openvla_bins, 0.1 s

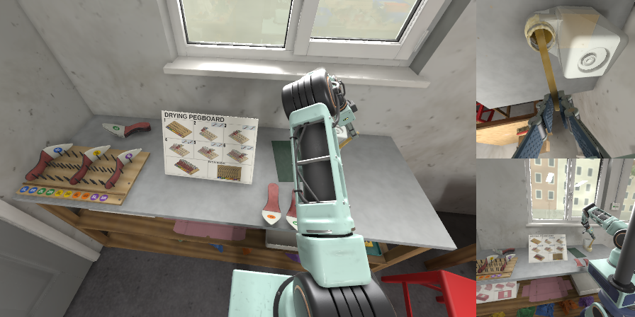R 497 -108 843, 65 49 58, -3 -75 66, 13. Base. Head 6 49. Camera 762, 0 -66 -75

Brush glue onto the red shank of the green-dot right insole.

131 130 130 128 124 132 18 128 128 128 128 128
